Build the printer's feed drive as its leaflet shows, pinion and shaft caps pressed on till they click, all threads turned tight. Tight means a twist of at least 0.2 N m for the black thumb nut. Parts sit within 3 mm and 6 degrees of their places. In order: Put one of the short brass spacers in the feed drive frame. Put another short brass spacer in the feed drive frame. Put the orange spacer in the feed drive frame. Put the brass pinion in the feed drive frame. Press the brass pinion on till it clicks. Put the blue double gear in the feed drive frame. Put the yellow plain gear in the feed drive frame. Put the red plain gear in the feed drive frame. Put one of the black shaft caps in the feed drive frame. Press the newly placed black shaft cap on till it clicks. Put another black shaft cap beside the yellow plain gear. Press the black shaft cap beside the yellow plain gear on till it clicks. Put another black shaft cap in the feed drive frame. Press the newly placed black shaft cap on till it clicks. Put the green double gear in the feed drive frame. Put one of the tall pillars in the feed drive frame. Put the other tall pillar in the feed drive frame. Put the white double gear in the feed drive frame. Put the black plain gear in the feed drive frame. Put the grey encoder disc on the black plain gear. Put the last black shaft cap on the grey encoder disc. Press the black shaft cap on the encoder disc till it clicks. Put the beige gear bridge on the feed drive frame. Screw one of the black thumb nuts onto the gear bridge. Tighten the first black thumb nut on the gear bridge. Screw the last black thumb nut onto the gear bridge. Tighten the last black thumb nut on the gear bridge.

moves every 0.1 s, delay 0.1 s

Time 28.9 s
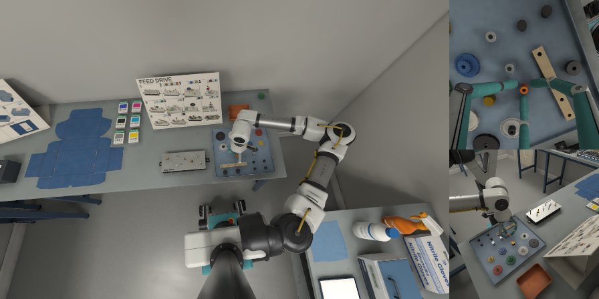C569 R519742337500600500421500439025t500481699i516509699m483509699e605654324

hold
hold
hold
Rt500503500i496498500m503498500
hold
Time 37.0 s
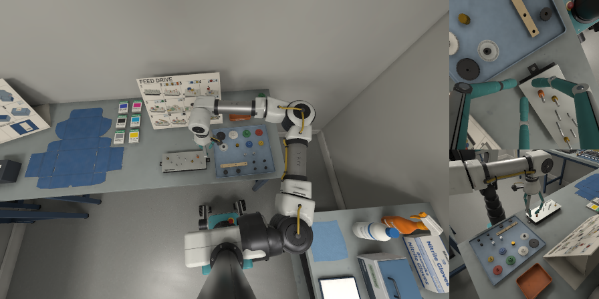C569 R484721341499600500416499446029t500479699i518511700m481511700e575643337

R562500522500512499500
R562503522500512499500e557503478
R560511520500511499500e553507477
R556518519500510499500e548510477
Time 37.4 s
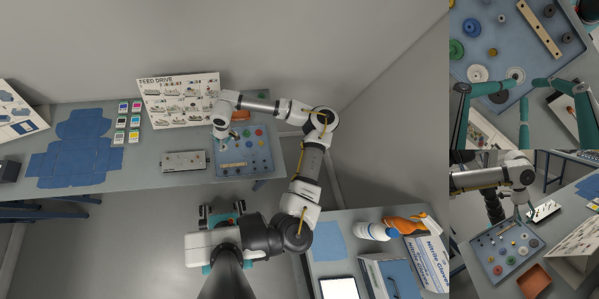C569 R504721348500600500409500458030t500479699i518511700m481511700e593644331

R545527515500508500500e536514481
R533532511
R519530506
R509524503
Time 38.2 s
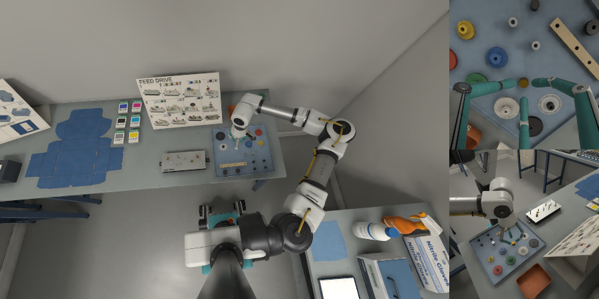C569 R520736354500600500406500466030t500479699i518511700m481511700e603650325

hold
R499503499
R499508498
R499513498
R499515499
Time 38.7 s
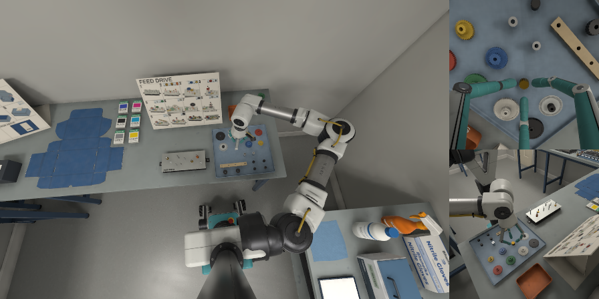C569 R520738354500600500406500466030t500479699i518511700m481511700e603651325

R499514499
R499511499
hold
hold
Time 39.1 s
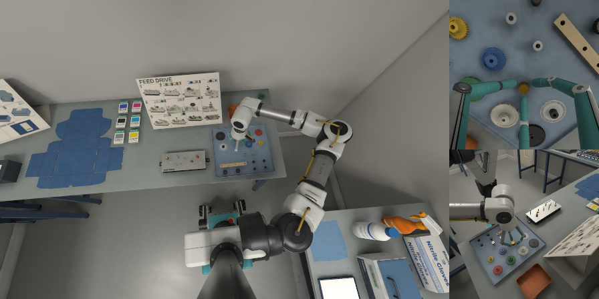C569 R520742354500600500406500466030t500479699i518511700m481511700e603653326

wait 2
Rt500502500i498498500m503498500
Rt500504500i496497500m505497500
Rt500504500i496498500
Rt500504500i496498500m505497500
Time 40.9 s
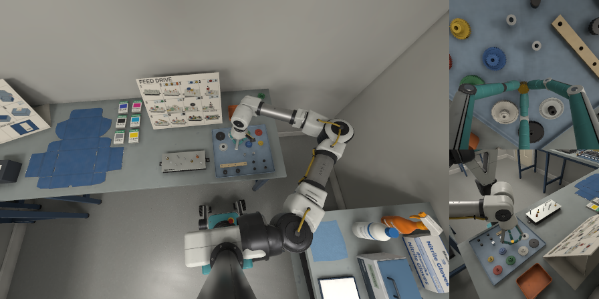C569 R519736354499600500406499466013t500485699i511506699m490506699e603650326

R463453485e473476514
R450463480e462480519
R441474477m506495497e455486521
R437486475e450490521
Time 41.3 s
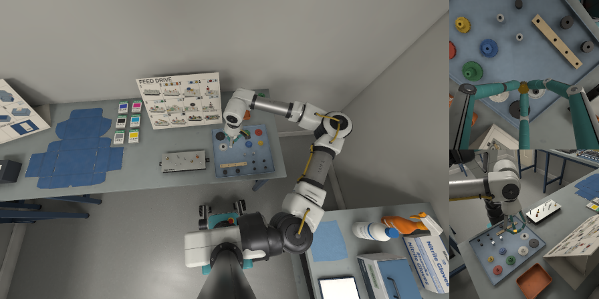C569 R507722349500600500406500466013t500485699i511506699m490506699e591643331

R434493474e446494520
R434497473
R434498473
R434499473
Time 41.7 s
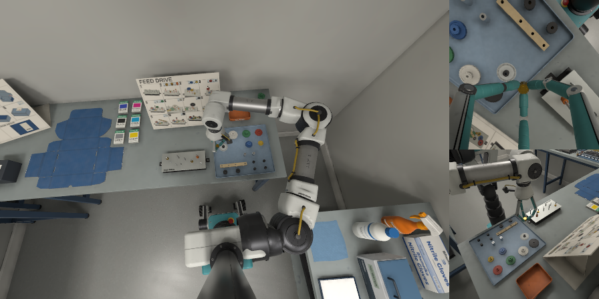C569 R487720341501600500406501466013t500485699i511506699m489505699e572641337

R434499473
R434500473
R434501473
R434503473t500506498i493495497m507496498
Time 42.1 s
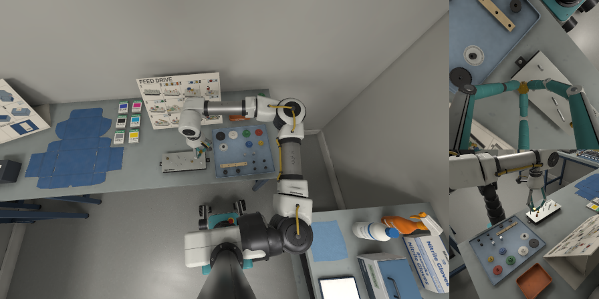C569 R466720333501600500406501466013t500485699i511506699m489505699e551641340

R437506474t500507498
R449515479m508495498
R464524485m508495497
R480527492t500505498i495495497m507495497
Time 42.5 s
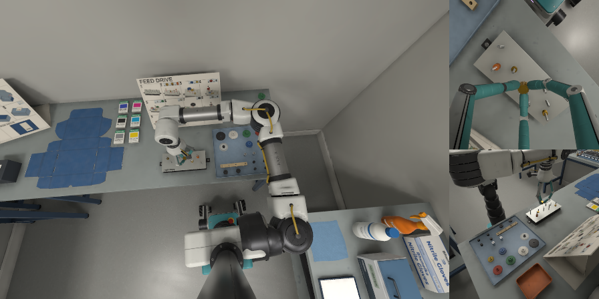C569 R447723326501600500406501466013t500486699i511506699m489506700e533643338

R491524496
R497515498
hold
Ri494497498m506496498
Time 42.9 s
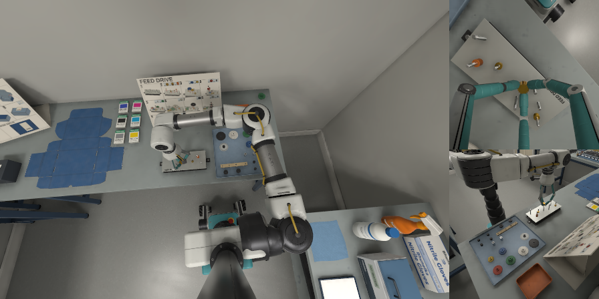C569 R444730324501600500406500466013t500485699i512505699m490505699e531647338

hold
hold
R499500499
R498501499
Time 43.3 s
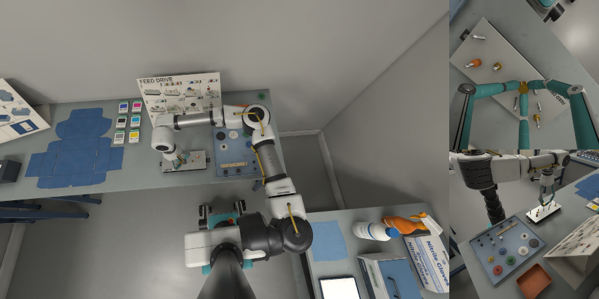C569 R444731324500600500406500466013t500485699i511506699m490506700e531647338

R497503499
R497505499
R497506499
R498506499
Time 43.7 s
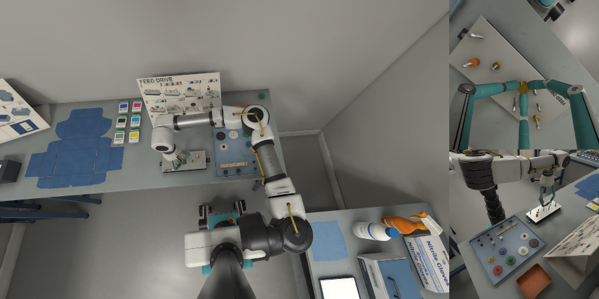C569 R443732324500600500406500466013t500485699i511506699m490506700e530648338

R499506499
R499506499
R499506499
R499506499
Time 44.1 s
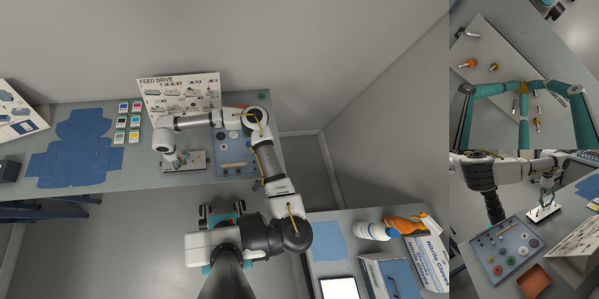C569 R443734324500600500406500466013t500485699i511506699m490505700e530649338

R499506499
hold
R499503499t500506498i494495498m507495497
R499499499t500507498i493494498
hold
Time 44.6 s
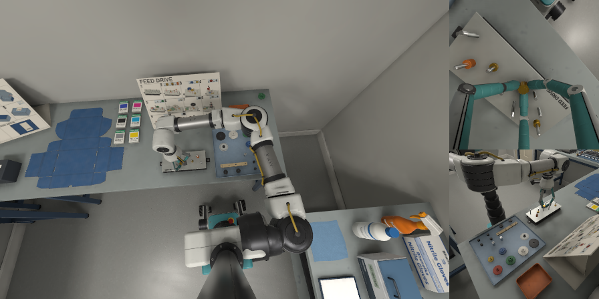C569 R443736324500600500406500466013t500485699i511506699m490505699e530650338

hold
Ri492495497
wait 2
R499499499t500504499i496497499m504497499
Rt500501500i500499500m501500500
R499497499t500499500i501500500m499500500
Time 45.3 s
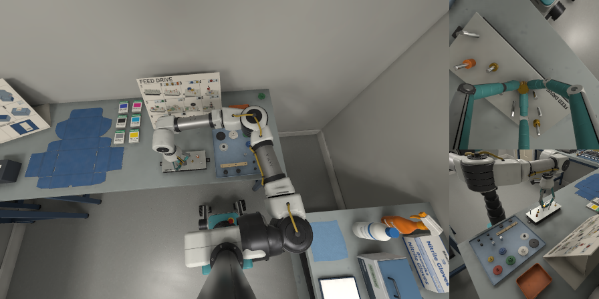C569 R443735324500600500406500466014t500485699i512506699m490505699e530650338

R499496499t500498500i501501500m499501500
R499493499t500498500i502501500m498501500
R500491499t500498500i502501500m498501500
R500489499t500497500i504503500m495503500
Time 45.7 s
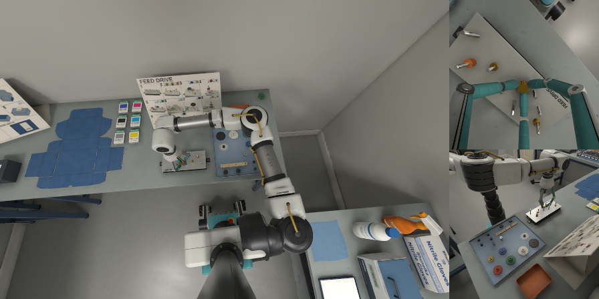C569 R443734324500600500406500466018t500482699i514507699m488507700e530649338

R500490499i504503500m495503500
R499493499m496503500
hold
hold
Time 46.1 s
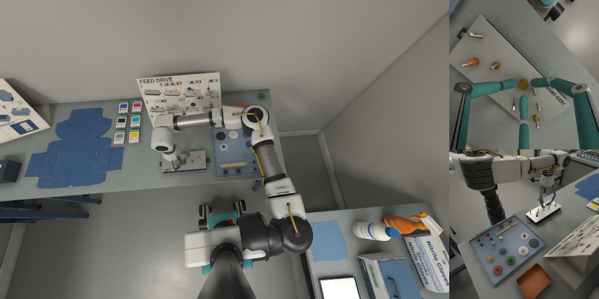C569 R443731324500600500406500466027t500480699i518510700m483510700e530648338

hold
Rt500501501i497499500m503498500
Rt500504501i495498500m505497500
Rt500504500
Rt500506500i496498500m505497500
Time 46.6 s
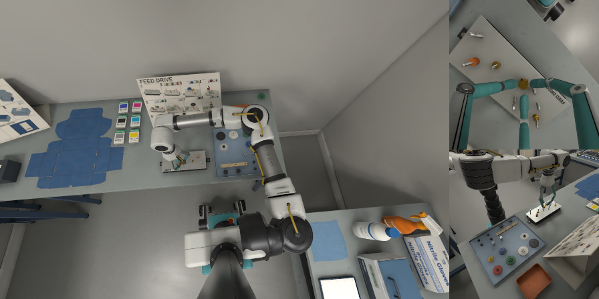C569 R443731324500600500406500466019t500483700i514508700m487508700e530648338

Rt500506500i496497500m505497500
Rt500505500i496497500m505497500
Rt500506500i496497500m505497500
Rt500506500i495498500m505497500
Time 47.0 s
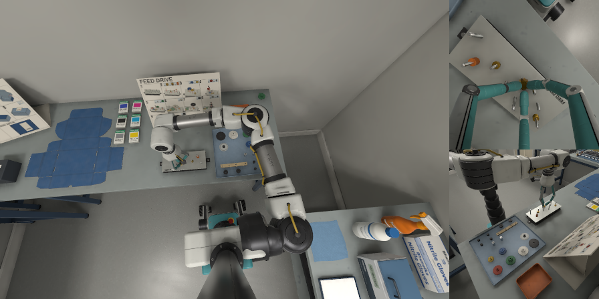C569 R443731324500600500406500466006t500490700i509505700m493504700e530648338

Rt500505500i495498500m505497500
Rt500505500i495498500
Rt500502499i498499499m503498499
R501501499t500506497i494496497m508495496
R502503499t500506497i493496497
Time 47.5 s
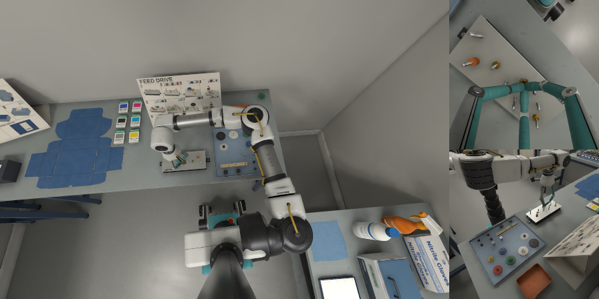C569 R443731324500600500406500466000t500494700i506504700m495503700e530648338

R502505499m508495497
R501506499
R500507498
R500510498
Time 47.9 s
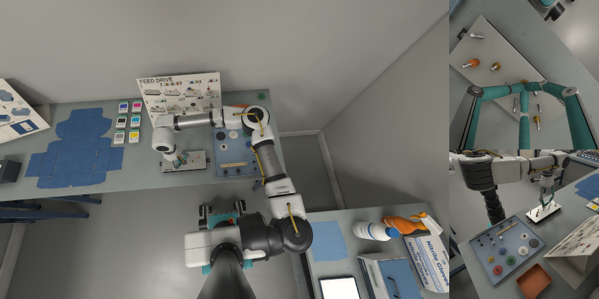C569 R443732324500600500406500466000t500495699i506503699m496503700e531648338

R500512499
R500514499t500509497i490495496m511494496
R500516499
R500518499
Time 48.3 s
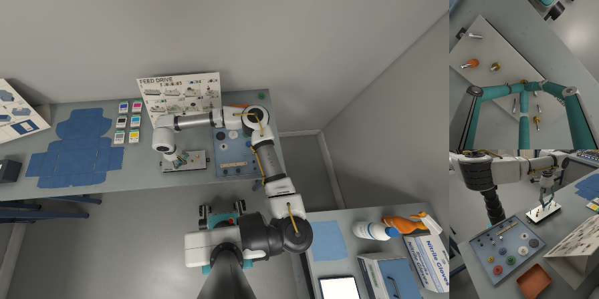C569 R443733325500600500406500466000t500495699i505503699m496503699e530649339

R500518499t500509498
hold
R500512499
R500506499
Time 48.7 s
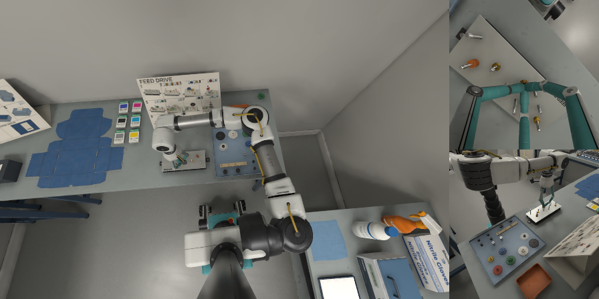C569 R442733326499600500406500466000t500495699i505503699m496503699e529649339

R500500499
R500495498
R499495498
R499495498i490494496
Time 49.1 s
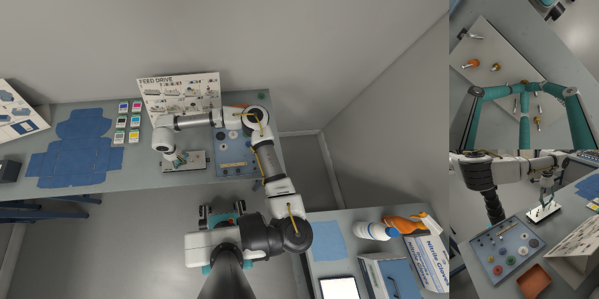C569 R443732324500600500406500466000t500496700i505504699m496503700e530648338

Rt500509497i489493496m512492495
Rt500510496i487492495m514491494
Rt500512495i486491494m515490493
Rt500513495i485491493m517489492
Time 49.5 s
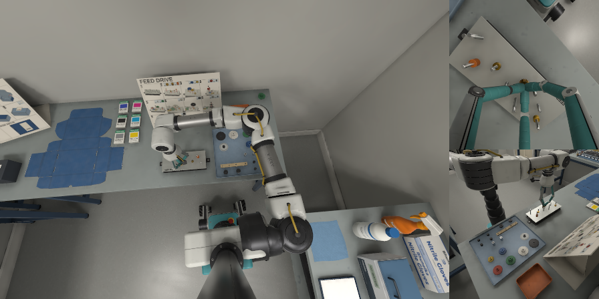C569 R444731324500600500406500466000t500496699i505503699m496503700e531648338

R500495499t500509496i488493494m513491493
R500487499t500494499i502500498m499500498
R505478501t500478500i517510500m482510500
R514472504t500474501i522513501m477513501
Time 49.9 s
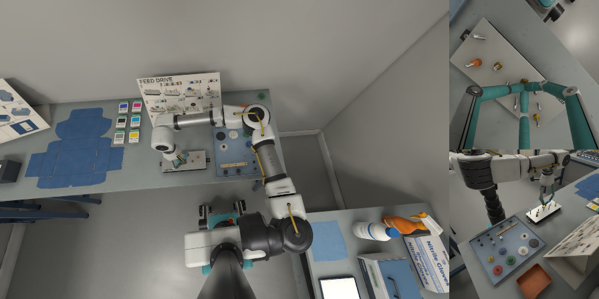C569 R444728324500600500406500466009t500487699i509505698m492505699e531646338

R529473508500497500500m481511501
R545480514500494500500t500493500
R557488518500491500500
R563494520500489500500
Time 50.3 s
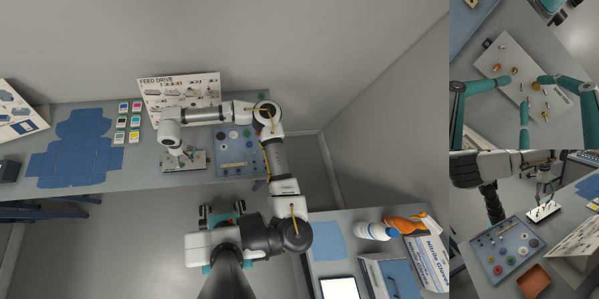C569 R457721329500600500408500461049t500469700i527516700m473516700e545642340

R565497521500488500500
R565498521500487499500
R565499521500486499500
R565499520500485499500
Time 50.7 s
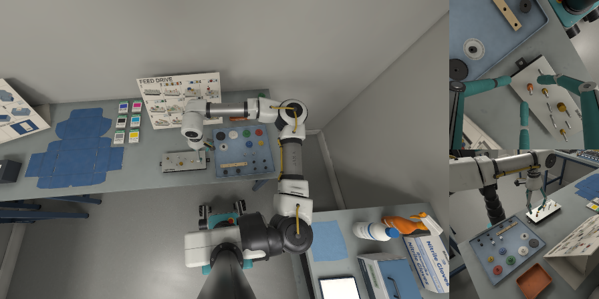C569 R477721336499600500414500448050t500469700i527516700m473516700e566643339

R565499520500485499500
R565499520500485499500
R565499521500485499500e560503478
R565499521500485499500e558502475
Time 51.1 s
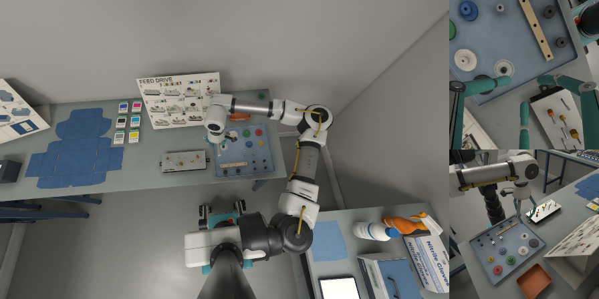C569 R499721343500600500424500435050t500469700i527516700m473516700e587644333

R565500521500485499500e557502472
R564501520500486500500
R564506520500487500500
R562513520500489499500
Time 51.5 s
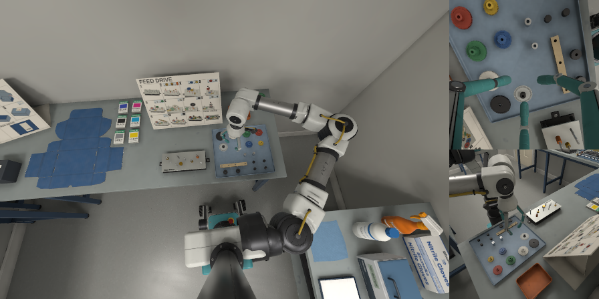C569 R520721350499600500436499423050t500469700i527516700m473516700e605645324

R555522517500491499500
R542530513500493499500
R528532508
R515528505
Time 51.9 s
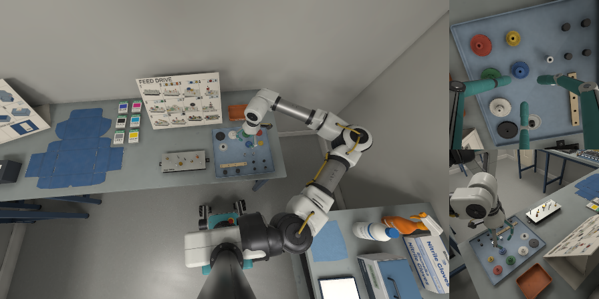C569 R535730355500600499443499418050t500469700i527516700m473516700e614650316

R507520502
R502511500
hold
hold
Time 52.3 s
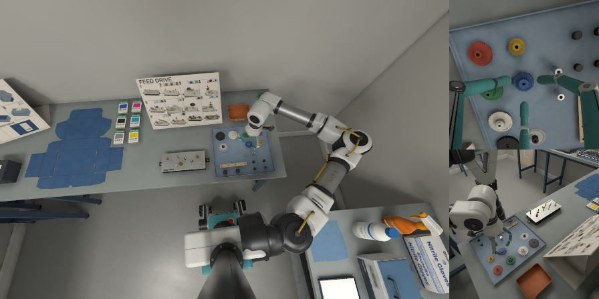C569 R537735356500600499443500418050t500469700i527516700m473516700e615652316

hold
hold
R499504499501500500500
R499510499e501501499
R499516499
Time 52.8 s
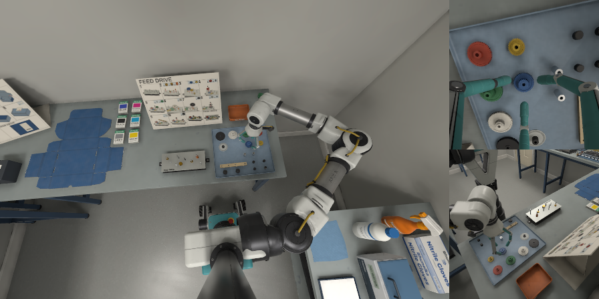C569 R537737356500600500443500418050t500469700i527516700m473516700e615653316

R499518500
R499517499
R499514499
R499509499
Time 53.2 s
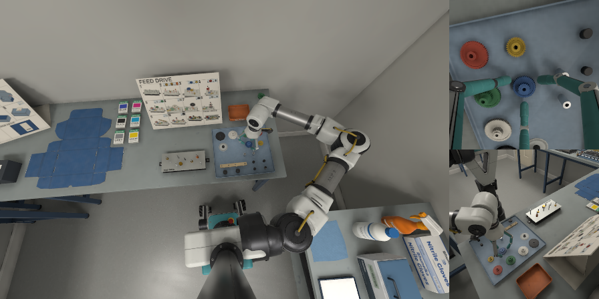C569 R537743356500600500443500418050t500469700i527516700m473516700e615654316

R499504499
hold
Rm499500500
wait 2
Rt500505500i496498500m504498500
hold
